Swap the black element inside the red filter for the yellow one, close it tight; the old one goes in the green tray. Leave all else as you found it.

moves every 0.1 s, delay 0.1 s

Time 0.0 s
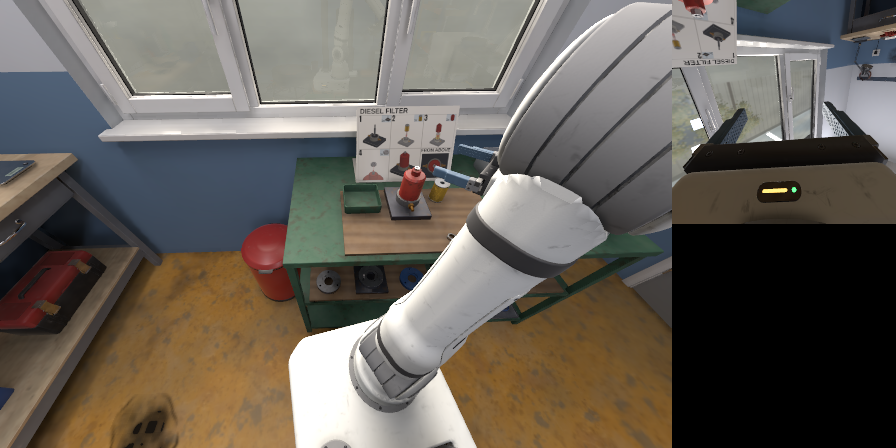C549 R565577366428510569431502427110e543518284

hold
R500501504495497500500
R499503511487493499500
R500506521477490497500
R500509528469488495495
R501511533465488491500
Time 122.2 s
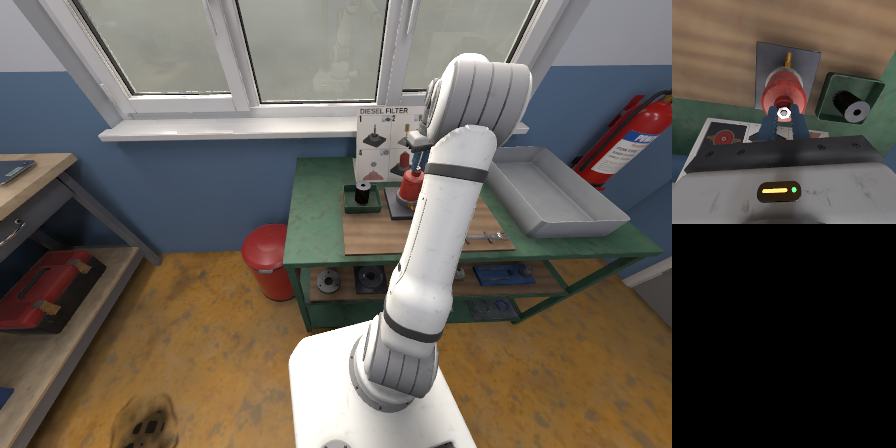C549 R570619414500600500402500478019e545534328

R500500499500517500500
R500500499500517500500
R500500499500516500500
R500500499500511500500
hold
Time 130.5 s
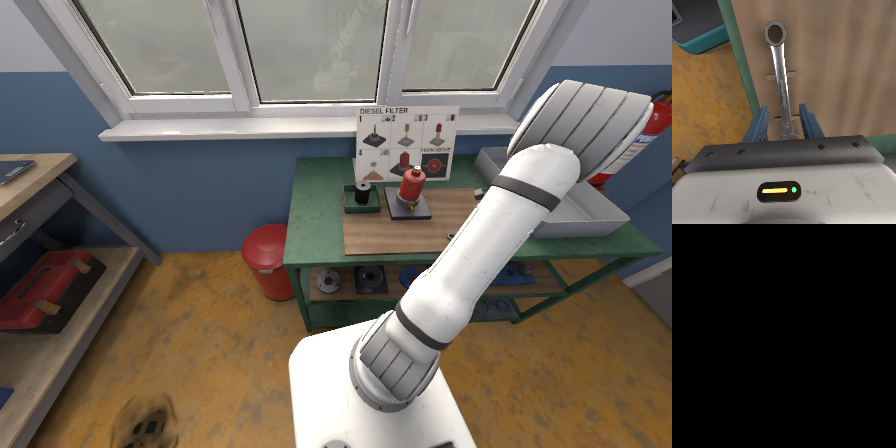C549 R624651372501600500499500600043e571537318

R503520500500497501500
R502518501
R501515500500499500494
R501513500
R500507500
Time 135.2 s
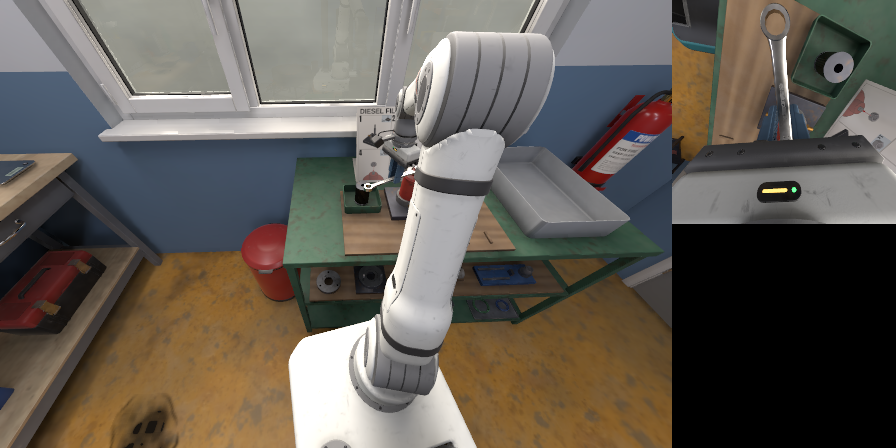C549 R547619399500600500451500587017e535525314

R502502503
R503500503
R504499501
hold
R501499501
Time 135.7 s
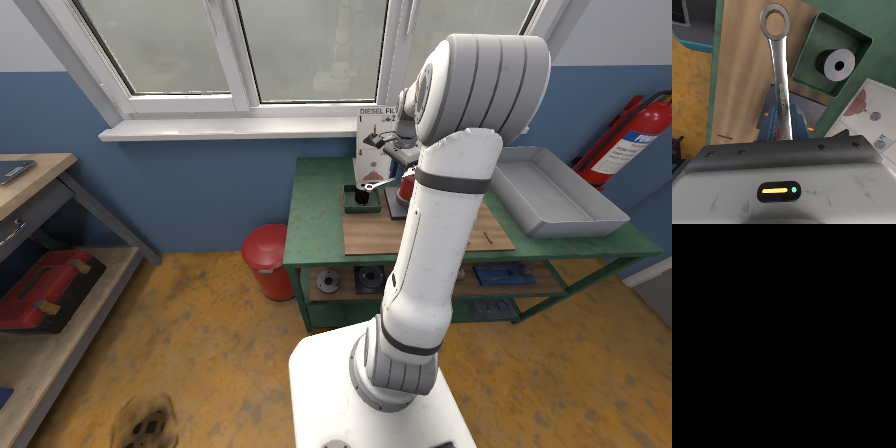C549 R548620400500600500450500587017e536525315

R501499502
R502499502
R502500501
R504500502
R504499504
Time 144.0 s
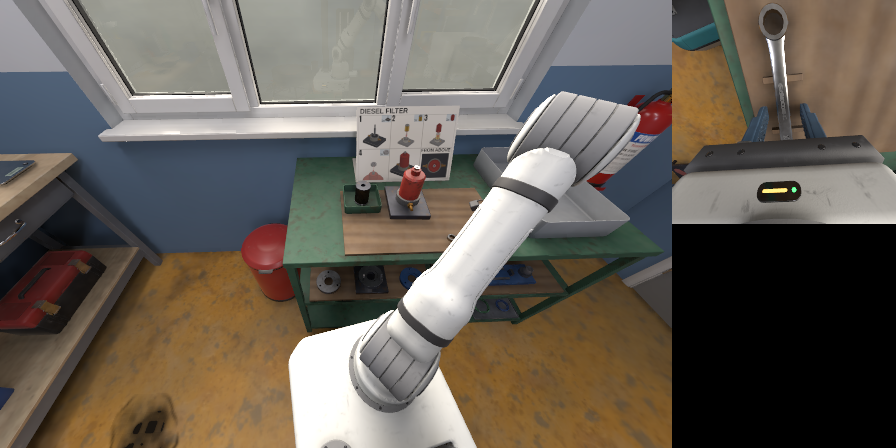C549 R625659371500600500496500600045e574540320

R499460499504507496500
R498454497507512495540
R495450495508514494539
R493450493508515494540
R491452491509515494535
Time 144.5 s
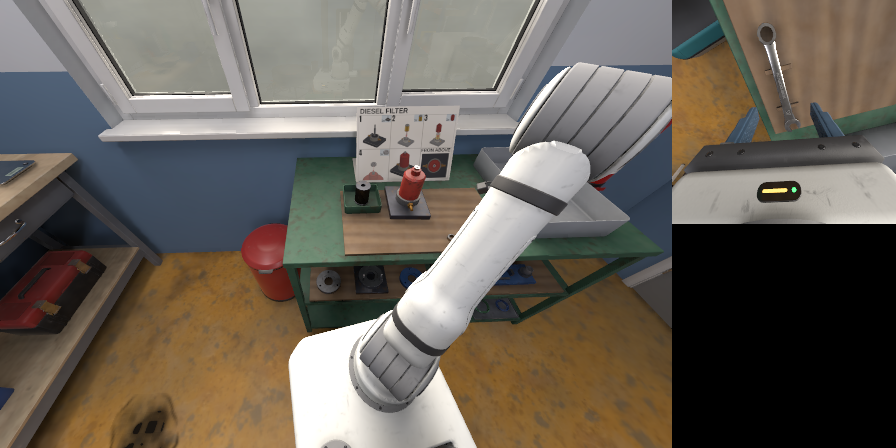C549 R623636370510599510515489598084e562528308

R490455490509514495500
R490461490508512496500
R490469491506510497500
R492480493505508498500
R493489494504506498500
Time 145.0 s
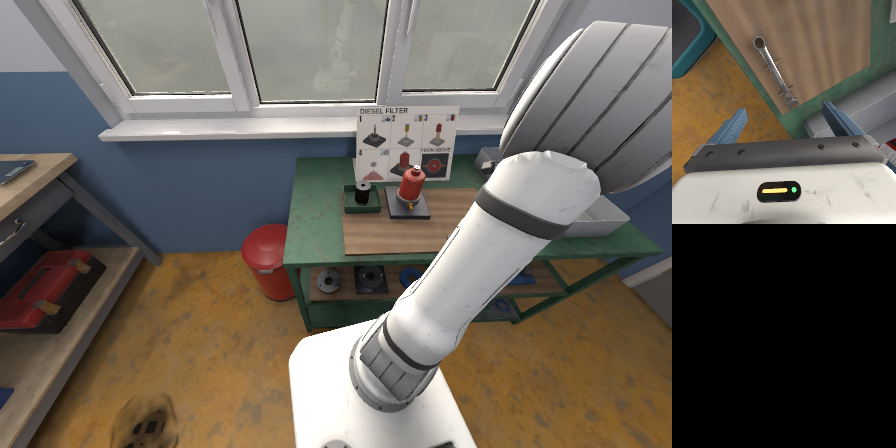C549 R619618365520596520533475591110e548521294

R497496496
hold
hold
hold
hold
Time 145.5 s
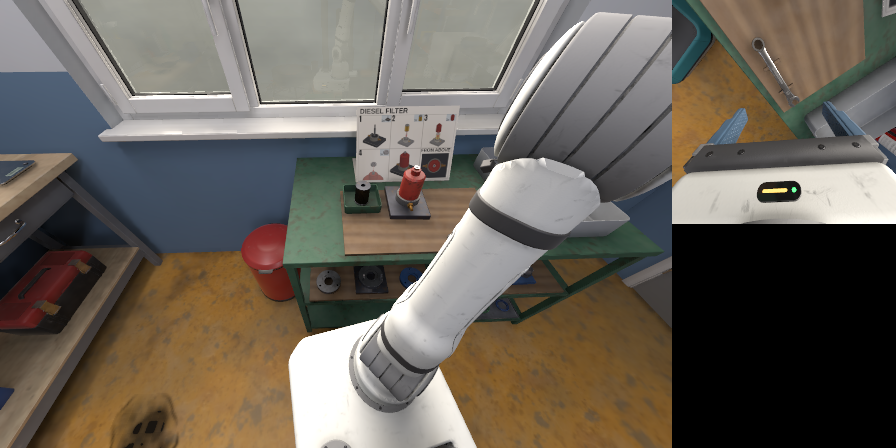C549 R618617364521595521535473590110e546520292

hold
hold
hold
hold
hold
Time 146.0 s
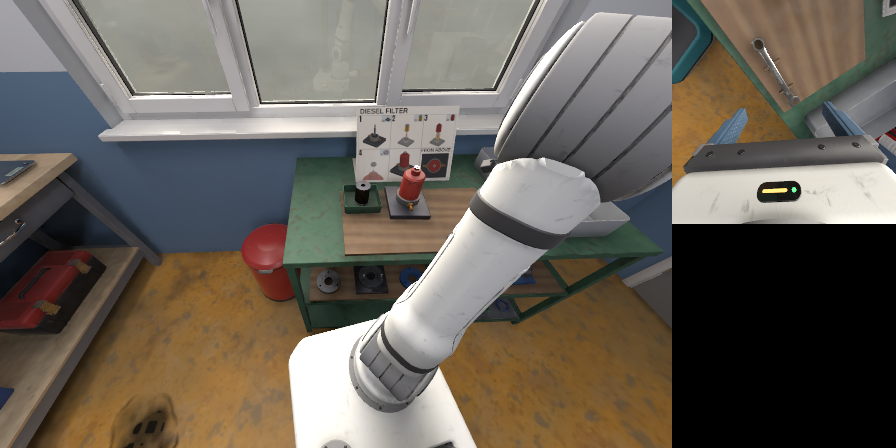C549 R618617364521595521535473590110e546520292

hold
hold
hold
hold
hold
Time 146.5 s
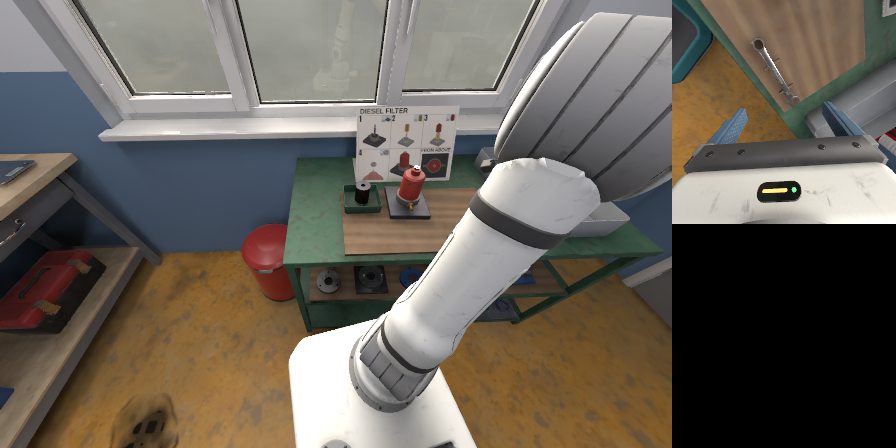C549 R618617364521595521535473590110e546520292

done
